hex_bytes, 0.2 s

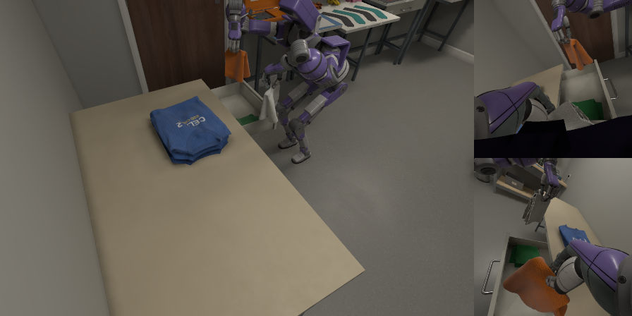R 9 679 1454, 0 100 7, -8 7 -99, 2, tips 18 42 122, 20 60 125, 4 57 124, -13 54 122. L 175 684 1108, 0 100 0, 85 0 -52, 4, tips 14 -41 123, 20 -60 125, 5 -60 125, -13 -55 122. Base. Camera 1697, 1 73 69, 100 -2 0

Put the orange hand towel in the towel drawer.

79D83684C8087EA6BFFFF800800800800800800800800800800800800800800800800800800FFF800800800800800800800800800800800800800800800
